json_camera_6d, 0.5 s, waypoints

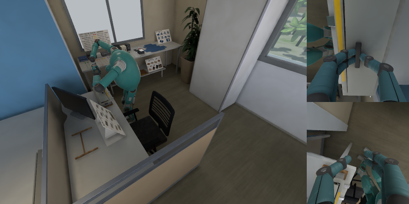R -821 -401 1884, 2 75 66, 57 -55 61, 31, tips 0 -25 145, 12 24 147, -12 23 147. L -661 -136 1643, 0 76 65, -84 35 -40, 7, tips 0 12 145, 12 -12 146, -12 -12 146. Base. Camera 1815, -3 -75 -66
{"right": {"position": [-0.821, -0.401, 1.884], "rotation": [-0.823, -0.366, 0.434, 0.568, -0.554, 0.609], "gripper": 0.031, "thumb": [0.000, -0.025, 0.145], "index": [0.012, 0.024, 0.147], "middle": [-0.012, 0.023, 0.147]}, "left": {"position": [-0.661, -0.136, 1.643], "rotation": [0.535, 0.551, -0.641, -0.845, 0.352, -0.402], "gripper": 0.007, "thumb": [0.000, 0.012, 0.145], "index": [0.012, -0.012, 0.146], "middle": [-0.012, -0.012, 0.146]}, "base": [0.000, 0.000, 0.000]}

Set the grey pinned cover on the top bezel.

{"right": {"position": [-0.820, -0.400, 1.886], "rotation": [-0.820, -0.366, 0.439, 0.571, -0.557, 0.603], "gripper": 0.031, "thumb": [0.000, -0.025, 0.145], "index": [0.012, 0.023, 0.146], "middle": [-0.012, 0.023, 0.147]}, "left": {"position": [-0.659, -0.129, 1.649], "rotation": [0.543, 0.545, -0.638, -0.839, 0.358, -0.408], "gripper": 0.000, "thumb": [0.000, -0.014, 0.130], "index": [0.012, 0.009, 0.136], "middle": [-0.012, 0.009, 0.136]}, "base": [0.000, 0.000, 0.000]}
